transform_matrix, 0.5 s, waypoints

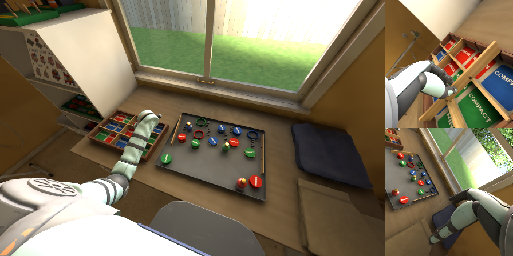R 299 -364 441, -1 0 -100, 92 39 -1, 81, tips 13 -10 103, 18 89 104, 3 90 105. L 440 456 69, 4 6 -100, -6 -100 -6, 0, tips 12 -32 104, 17 -45 105, 3 -45 105. Camera 102 25 664, 60 22 -77, 32 -95 -2
right matrix: -0.385 0.923 -0.007 0.299 0.923 0.385 -0.001 -0.364 0.001 -0.007 -1.000 0.441; gripper: 0.081; thumb: 0.013 -0.010 0.103; index: 0.018 0.089 0.104; middle: 0.003 0.090 0.105
left matrix: 0.997 -0.062 0.041 0.440 -0.065 -0.996 0.057 0.456 0.037 -0.060 -0.998 0.069; gripper: 0.000; thumb: 0.012 -0.032 0.104; index: 0.017 -0.045 0.105; middle: 0.003 -0.045 0.105

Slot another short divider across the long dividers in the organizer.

right matrix: -0.385 0.923 -0.007 0.298 0.923 0.385 -0.001 -0.365 0.002 -0.007 -1.000 0.441
left matrix: 0.998 -0.064 0.016 0.441 -0.065 -0.996 0.058 0.454 0.013 -0.059 -0.998 0.060; thumb: 0.011 -0.043 0.100; index: 0.017 -0.037 0.102; middle: 0.003 -0.041 0.104
